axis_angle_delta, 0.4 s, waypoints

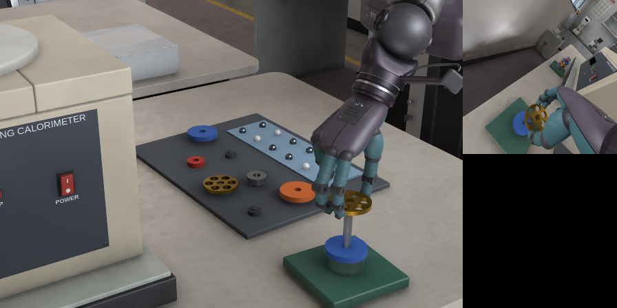R 494 373 131, 0 0 -100, 96 27 0, 53, tips 15 12 124, 24 80 125, 6 81 125, -10 43 56, -22 41 51. Base. Camera 1063 1104 631, -42 -80 -43, -88 47 -1

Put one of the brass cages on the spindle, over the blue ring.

position: 0.1 0.1 -1.4; gripper: 3.9; thumb: 0.1 1.5 -0.2; index: -0.1 -0.8 -0.1; middle: 0.0 -0.8 -0.2; ring: 0.0 0.0 0.0; little: 0.1 -0.1 0.1
base: 0.0 0.0 0.0
